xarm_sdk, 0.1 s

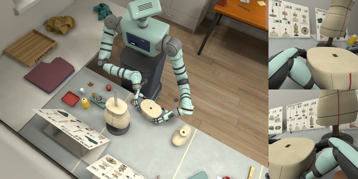R 442 228 64, 15 81 -57, 98 -18 0, 75, tips 10 -6 104, 17 84 105, 3 81 106. L 457 348 62, -8 -80 -59, -100 9 1, 81, tips 10 14 101, 17 -97 100, 4 -95 102. Base. Camera 1044 446 1263, -48 -23 -85, -49 87 3
right.set_servo_cartesian([442.0, 228.4, 64.1, 180.0, -55.2, 79.8])
right.set_gripper_position(796)
right.move_thumb(10.0, -5.9, 104.1)
right.move_index(16.8, 83.9, 104.8)
right.move_middle(3.2, 80.5, 105.7)
left.set_servo_cartesian([456.7, 348.2, 62.2, 178.8, -53.9, -94.3])
left.set_gripper_position(850)
left.move_thumb(10.4, 14.3, 100.6)
left.move_index(16.6, -96.6, 99.6)
left.move_middle(3.5, -94.6, 101.5)
base.move(0.0, 0.0, 0.0)

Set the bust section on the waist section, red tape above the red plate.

right.set_servo_cartesian([443.4, 225.9, 106.6, 180.0, -55.2, 79.7])
right.set_gripper_position(641)
right.move_thumb(14.0, -2.3, 105.2)
right.move_index(16.8, 79.2, 105.8)
right.move_middle(3.2, 80.9, 105.7)
left.set_servo_cartesian([457.8, 341.8, 104.4, 179.0, -54.0, -94.1])
left.move_thumb(15.3, 10.8, 102.1)
left.move_index(17.1, -94.4, 100.5)
left.move_middle(3.5, -94.8, 101.5)
base.move(0.0, -0.1, 0.0)
